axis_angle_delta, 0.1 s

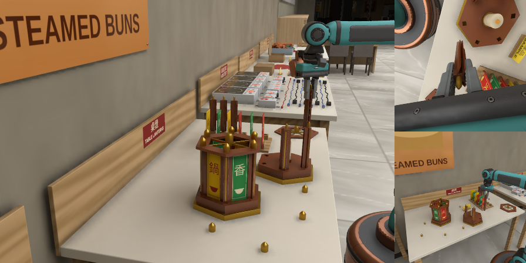R 495 114 279, 0 -1 -100, 78 63 0, 17. Camera 417 1602 580, 32 -90 -29, -94 -33 0

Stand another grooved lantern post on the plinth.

position: -0.6 4.6 -1.8; rotation: 0.08 0.08 -0.99 4.5; gripper: 0.0
